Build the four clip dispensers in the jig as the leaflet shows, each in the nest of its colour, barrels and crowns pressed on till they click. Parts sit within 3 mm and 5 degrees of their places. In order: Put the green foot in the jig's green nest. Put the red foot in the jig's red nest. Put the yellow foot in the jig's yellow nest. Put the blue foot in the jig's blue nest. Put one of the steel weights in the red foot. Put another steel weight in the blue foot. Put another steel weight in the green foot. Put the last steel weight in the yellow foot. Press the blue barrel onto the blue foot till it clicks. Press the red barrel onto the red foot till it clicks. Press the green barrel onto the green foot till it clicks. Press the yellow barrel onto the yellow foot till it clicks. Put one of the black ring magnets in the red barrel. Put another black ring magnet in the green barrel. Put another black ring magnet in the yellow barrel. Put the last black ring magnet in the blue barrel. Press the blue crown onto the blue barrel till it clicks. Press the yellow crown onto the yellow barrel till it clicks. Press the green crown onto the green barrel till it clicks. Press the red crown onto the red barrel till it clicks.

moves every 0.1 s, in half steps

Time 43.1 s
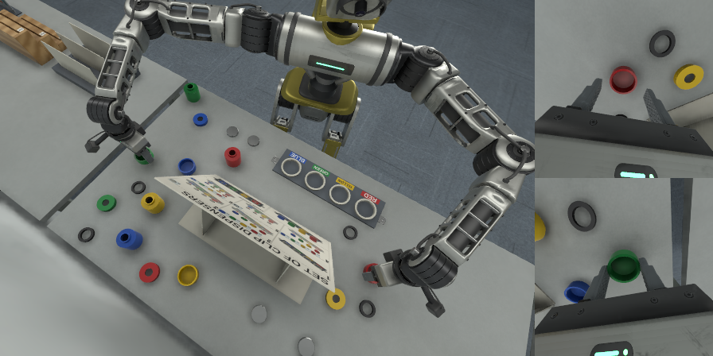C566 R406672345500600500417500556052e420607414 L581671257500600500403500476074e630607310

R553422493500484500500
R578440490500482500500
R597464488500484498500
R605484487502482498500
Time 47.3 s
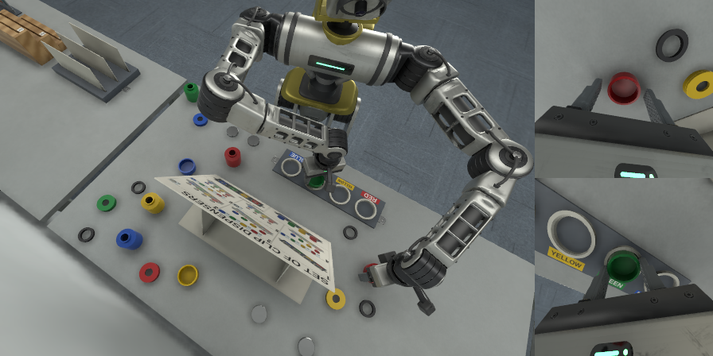C566 R545678328500600500403500476052e478597339 L582680257499600500403499476074e629611310

R500504500500500500515 L500500500500500500460
L500500500500500500460
L500500500500500500460
L500500500500500500490
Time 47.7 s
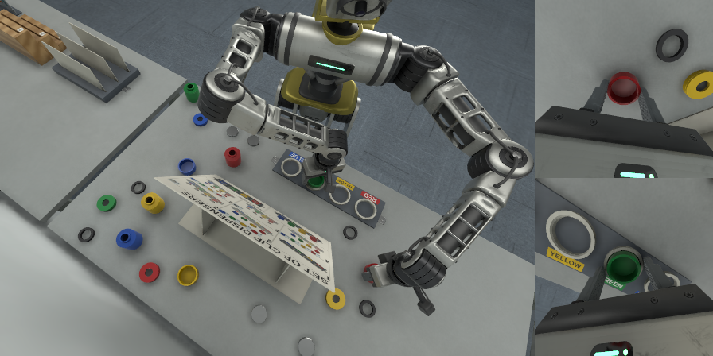C566 R545679328500600500403500476067e478598339 L582680257499600500403499476052e629611310

R498494500 L500496502500500500490
R491474502500504500500 L500480508500500500490
R481454504502508500507 L500464520
R455454511506520501500 L500464549
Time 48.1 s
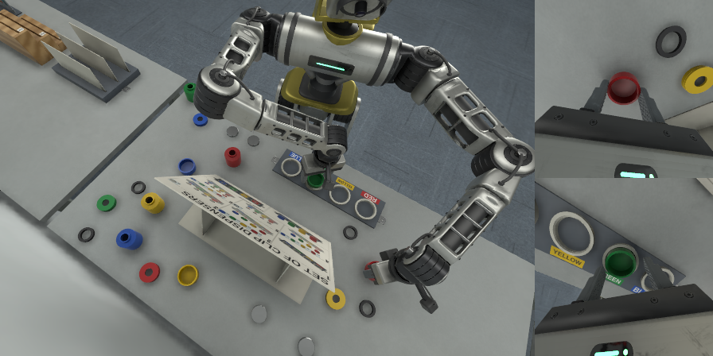C566 R542674329500600501402500479074e475595340 L582676259499600500403499476052e631609311

R429468516512530502500e437476528 L500474576
R418478520514534501500e425482535 L502482588e549482529
R416482521514536501500e420492540 L503486593
R416486519513536499500e423496545 L501488592
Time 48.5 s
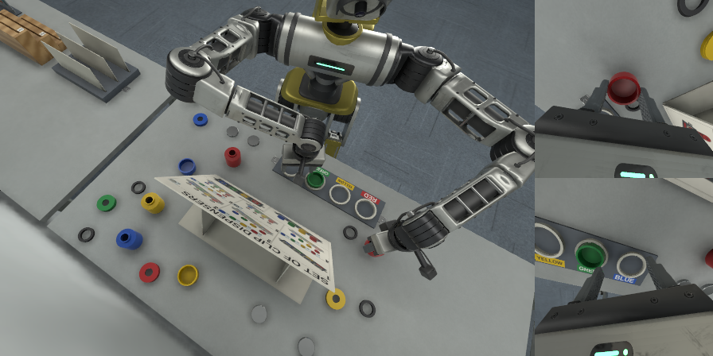C566 R526668333501600509400501504074e460591348 L582671277499600499403499476052e642606317

R417486517513536499500 L501488592
R416486519513536499500 L503488593
R416486519515536499500 L501488590
R417486517513534497500 L500498576
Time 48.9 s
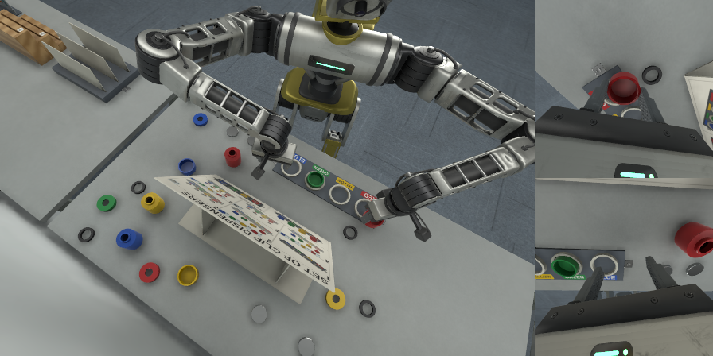C566 R508665337507598518405501531074e443591360 L582669297499600499403499476052e650605323

R417486515513534497500e438502573 L500508557
R417488515513536495500 L501512533
R417488515511536494500 L501512513
R415488515511534494500
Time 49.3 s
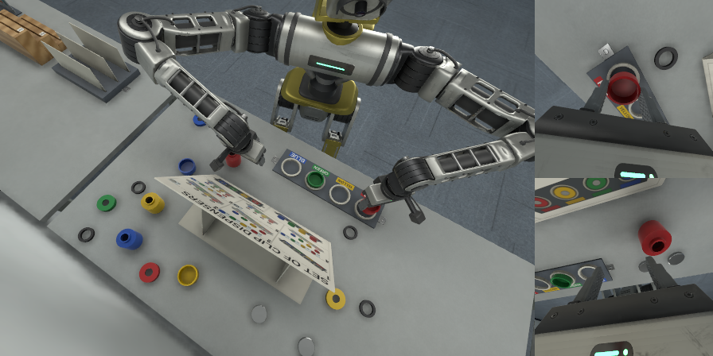C566 R490662340517596524416501555074e430594377 L583671305499600500403499476052e652606324

R417488515511534494500
R417490515510536492500
R417490513508536491500e474518576
R418492509508534491500e482514564
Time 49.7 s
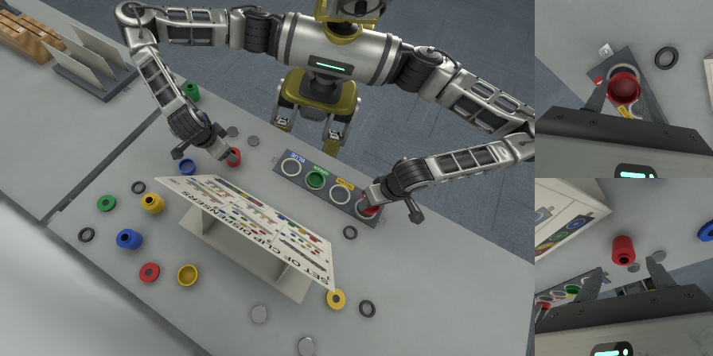C566 R471659344529593524434501575074e423598394 L583671305499600500403499476052e652606324

R422494504510534490500e487516550
R424496494508536489500e493514535
R426498484506536489500
R430500471506534489500
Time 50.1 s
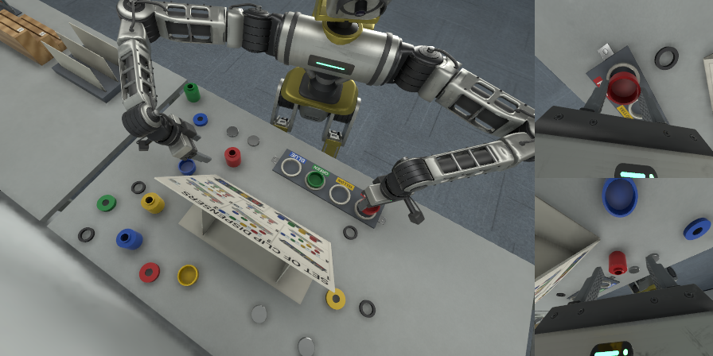C566 R457658343541589521454501589074e421601403 L583671305499600500403499476052e652606324

R436504462506534489500
R445506452504534489500
R453508441502536488500
R465510431502536488500
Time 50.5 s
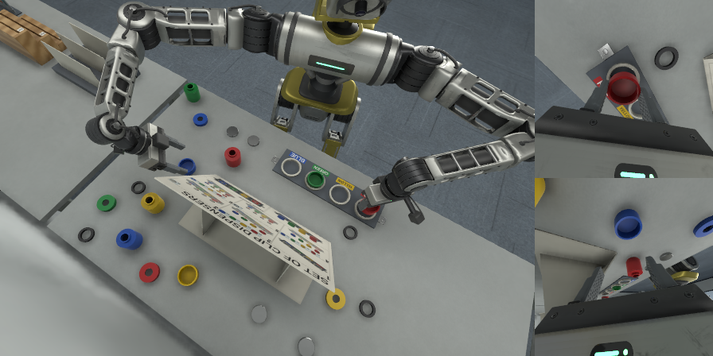C566 R443659334554583512478500598074e422603397 L583671305499600500403499476052e652606324

R477510424501536488500
R488512414501536488500e517506440
R495514407499536487500
R504514403499536487500
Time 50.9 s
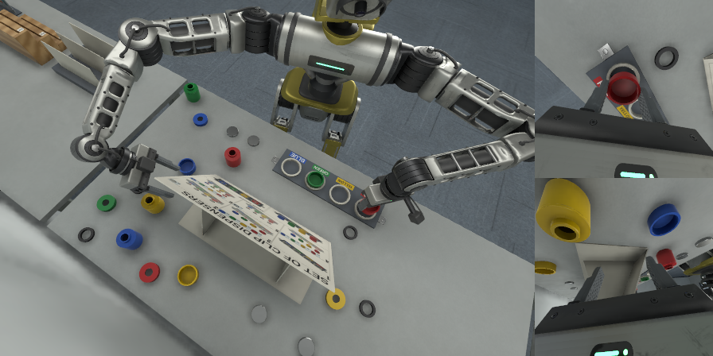C566 R439662314564577495508500600074e425605385 L583671305499600500403499476052e652606324

R510512402499536487500
R515512401496536489500
R517512401494536489500
R520510404494536489500
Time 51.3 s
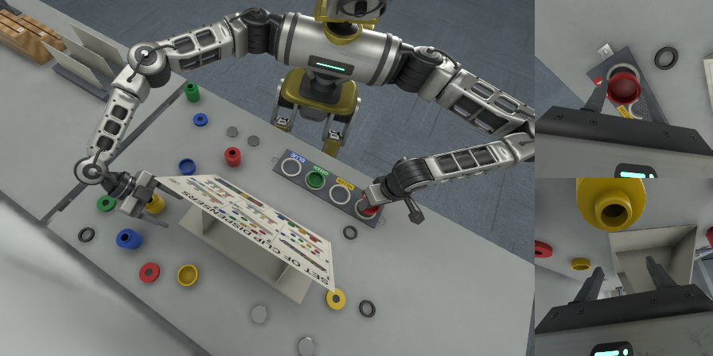C566 R441665293567570476534500594074e431611372 L583671305499600500403499476052e652606324

R522510405494536491500
R527510403494538491500
R529512404494538491500
R530512406492536490500
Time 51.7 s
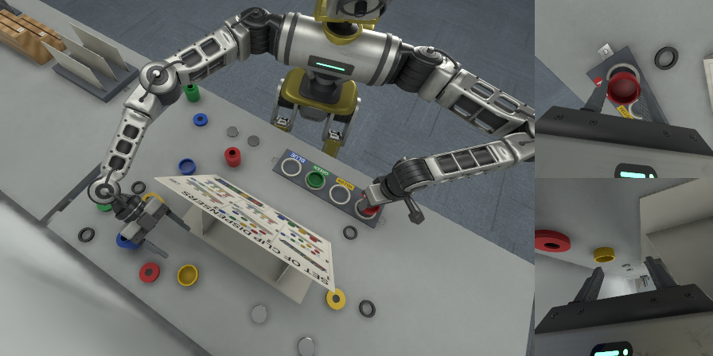C566 R446667273562564455559499581074e438616363 L583671305499600500403499476052e652606324

R530510408491536492500
R527510422493532492500
R523508439493524494500
R514506462495516497500
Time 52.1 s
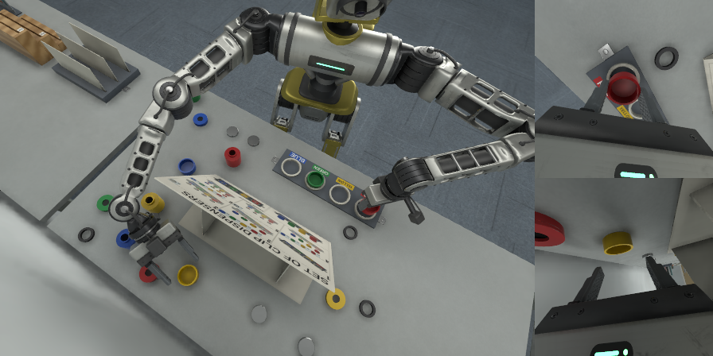C566 R451669257555559440574499567074e445620356 L583671305499600500403499476052e652606324

R507502479
R502500492
hold
R500500500500502500500
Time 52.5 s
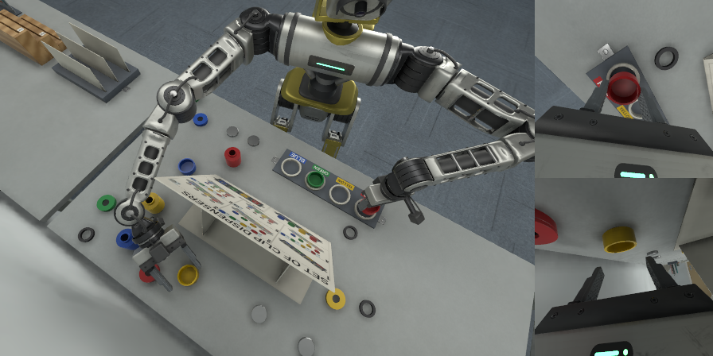C566 R453670253552557437577500564074e446621355 L583671305499600500403499476052e652606324

hold
hold
R502516500 L502514498
R504532501500500502500 L502526498500500498500
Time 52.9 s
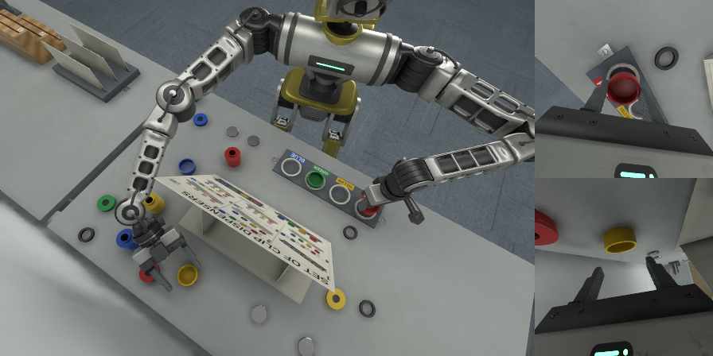C566 R452671253552557436578500563074e446622355 L583672305499600500403499476052e652607324

R504536501 L502528500
R502530502 L500522500
R500520500 L500516500
R500512500 L500514500
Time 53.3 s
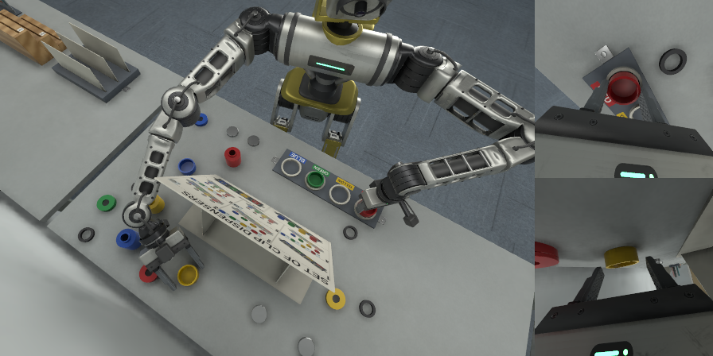C566 R453677254551557436578500563074e448626354 L583677305500600500403500476052e651609324

R500504500 L500512500
L500508500
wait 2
L500500500
hold
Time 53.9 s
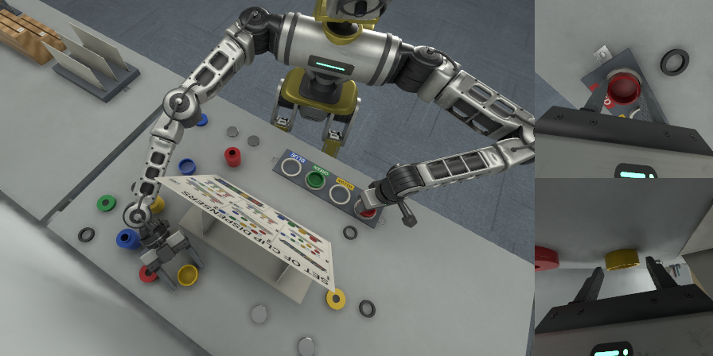C566 R453678254551557436578500563074e449626354 L583678305500600500403500476052e651609324

hold
hold
R500500500500500500460 L500500500500500500515
R500500500500500500460
R500500500500500500460
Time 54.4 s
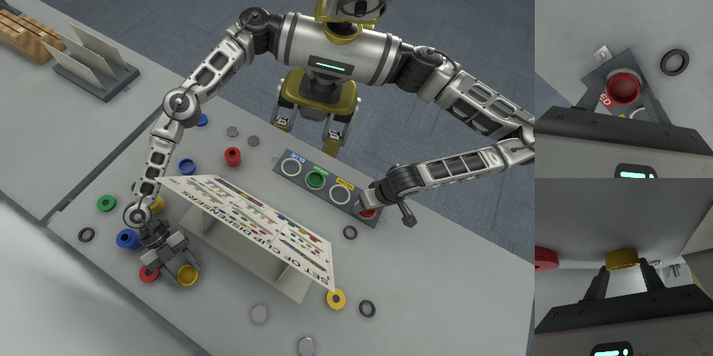C566 R453678254551557436578500563053e449626354 L583678305500600500403500476067e651609324

R500500500500500500490
R500490500500500500490 L500492500
R502464500500498500490 L502472500
R502434500500496500500 L511452496
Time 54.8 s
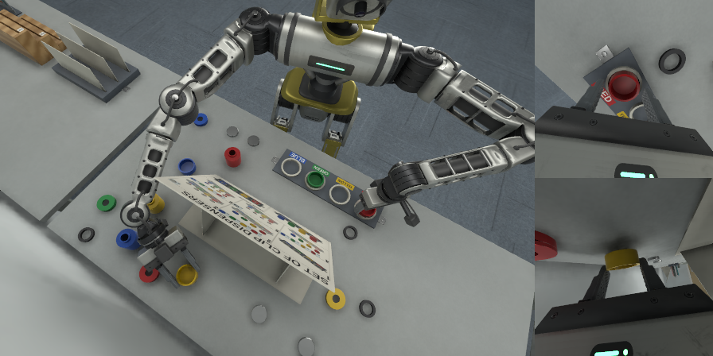C566 R453673254552557437577500564053e447624355 L583674304500600500403500476067e651608324

R508408502500494500500 L532438486
R511394504500492500500 L550432478
R513390505500492500500 L559432474
R516390503500492500500 L556440475
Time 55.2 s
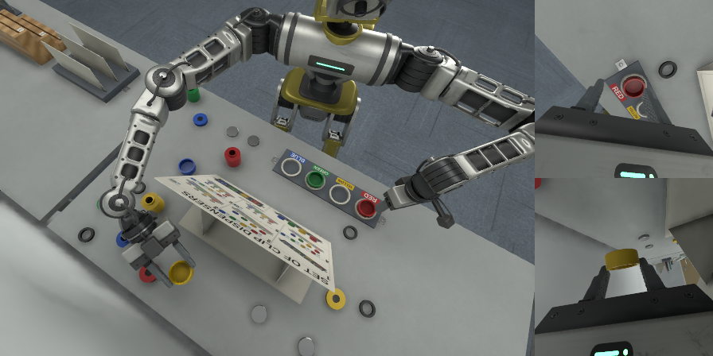C566 R456650254555557439574501568053e443612357 L594660300500600500403500476067e658605331

R520390504500492500500 L547450479
R525392507500492500500 L536464485
R532396511500492500500e503442505 L521478490
R542398513500492498500e506440509 L509490496
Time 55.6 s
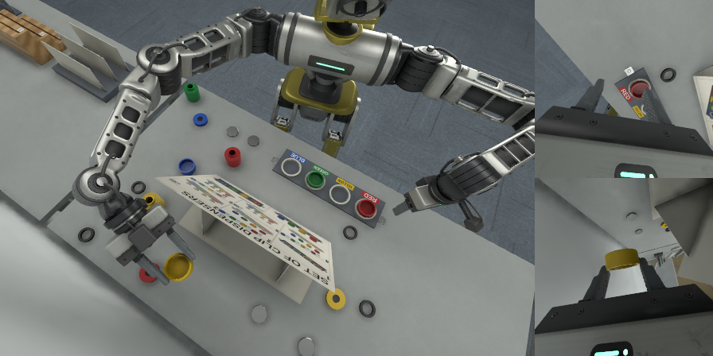C566 R462627256558557443570501572053e443599358 L600653297500600500403500476067e661605335

R554402517500494498500
R561410521500494500500
R568418527500494500500
R577428535498492498500
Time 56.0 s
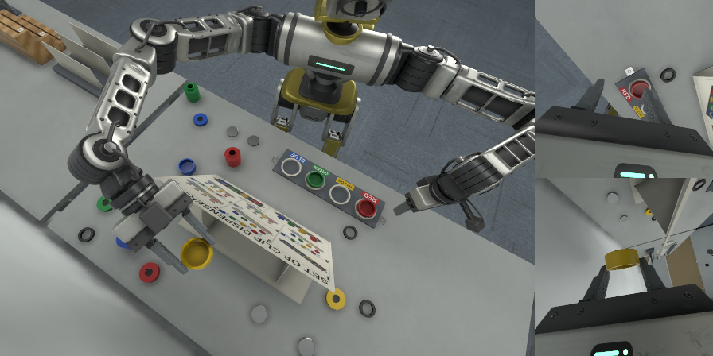C566 R476608261561557445567500575053e443588362 L601653297500600500403500476067e661605335

R583442542498490498500
R589458552500486498500 L500500500
R594478557500482500500
R596498559500480500500e494484519
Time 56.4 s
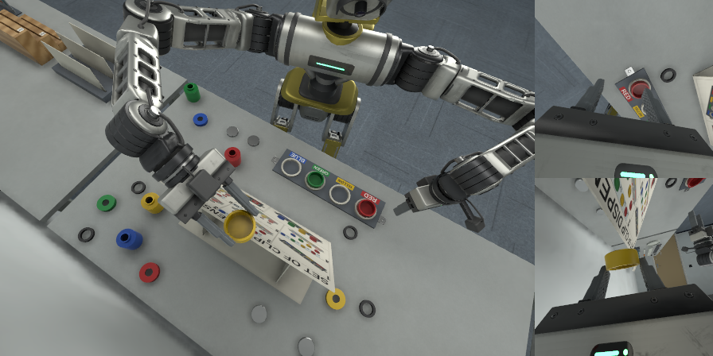C566 R495600272567557452558501581053e441581367 L601653297500600500403500476067e661605335

R594518559500478498500e496492511
R592534558500476500500
R586548557500474500500
R583556554500474500500
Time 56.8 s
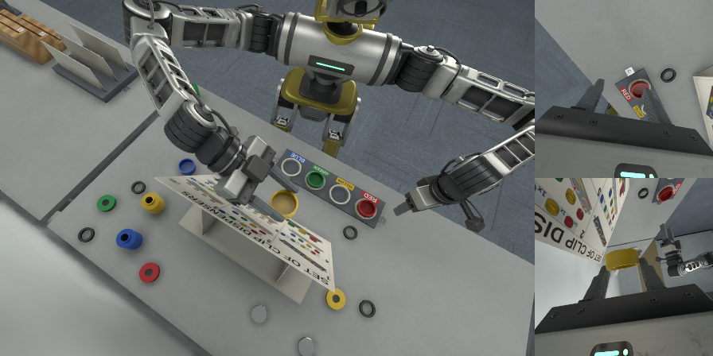C566 R515608285574557465543500590053e441581369 L601653297500600500403500476067e661605335

R581562552500472500500
R579566551500472500500
R577568551502472500500
R576570549502472500500e520526465
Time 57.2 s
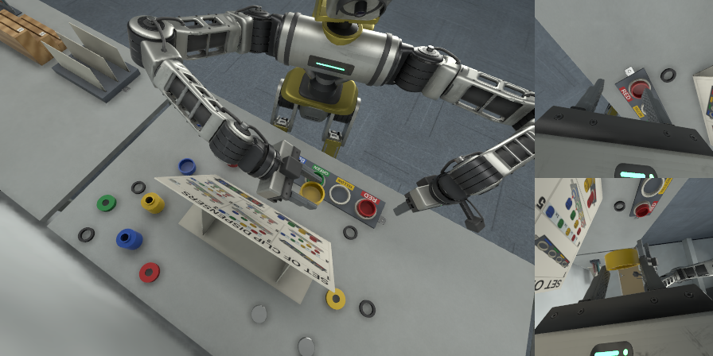C566 R530621295579557479525500597053e442587363 L601653297500600500403500476067e661605335

R574574546500470500500e524530462
R570576545500470500500
R568578545500470500500
R565580542500468500500
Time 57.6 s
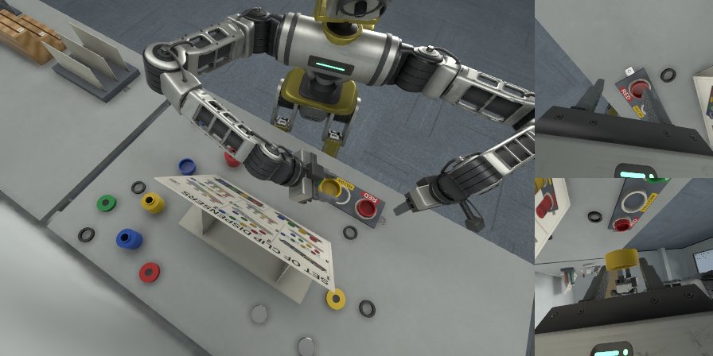C566 R548640306582557500500500600053e448595354 L601653297500600500403500476067e661605335

R563584540500468500500
R559586539500470500500
R557588539500470502500
R550584535500472502500e554550466
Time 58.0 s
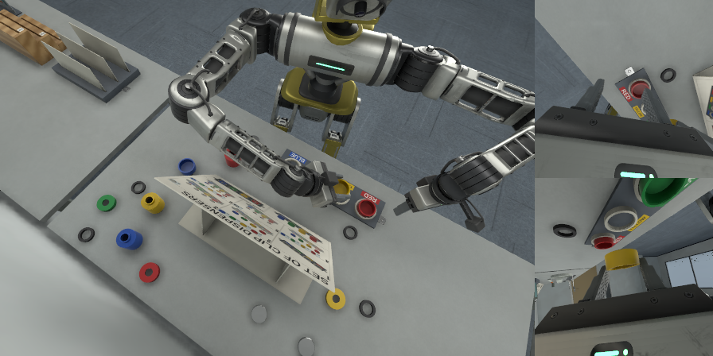C566 R561658314579558519476500597053e458608345 L601653297500600500403500476067e661605335

R539574527500478500500
R525556518500486500500
R512534509500492500500
R505516503
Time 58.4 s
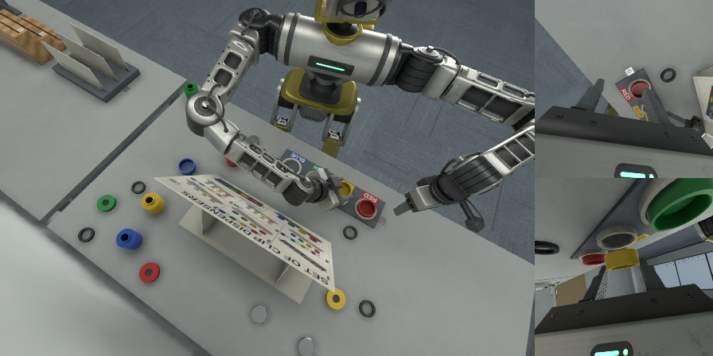C566 R565669318577557527467500594053e466616342 L601653297500600500403500476067e661605335

hold
hold
hold
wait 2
R500512498
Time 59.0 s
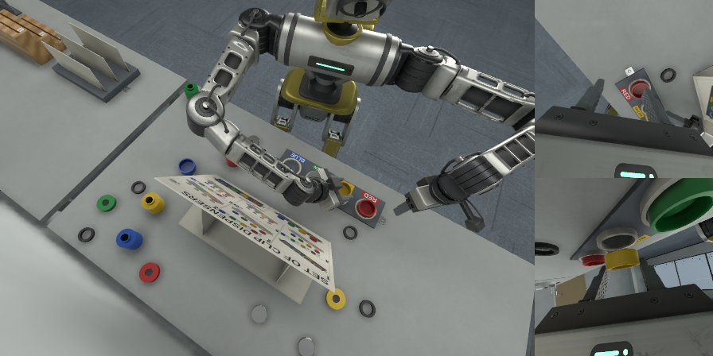C566 R566669318577557527467500594053e466617342 L601653297500600500403500476067e661605335

R502522498
R504524499
R502522498
R500518500
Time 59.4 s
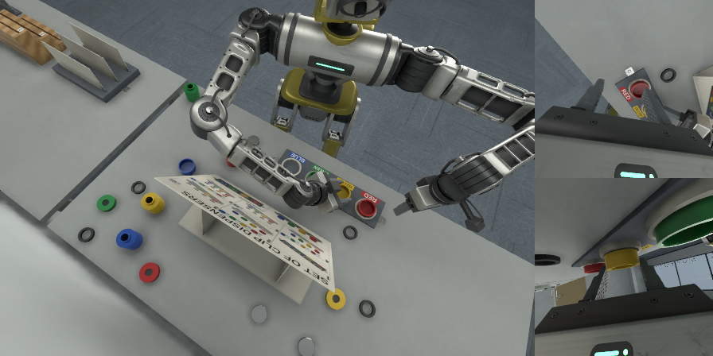C566 R566675317577557527467500594053e467620342 L601653297500600500403500476067e661605335

R500514500
R500510500
R500510500
hold
